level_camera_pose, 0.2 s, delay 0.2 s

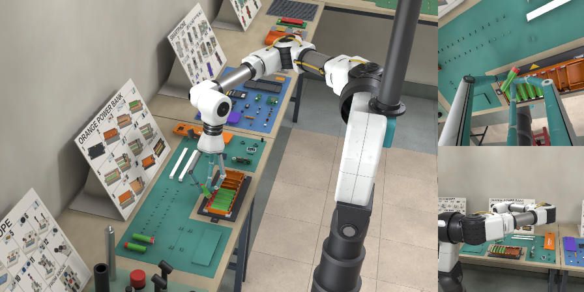R 28 1173 1533, -4 99 -13, 92 9 39, 9, tips 0 -15 197, 3 8 195, -3 8 195. Base. Camera 1227, 3 55 84, 100 -6 0
R507793633496599487592509539009t500500500i500500500m500500500 B500500500

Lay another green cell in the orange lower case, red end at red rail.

R522793647495598483541518590057t500539481i461471473m538472473
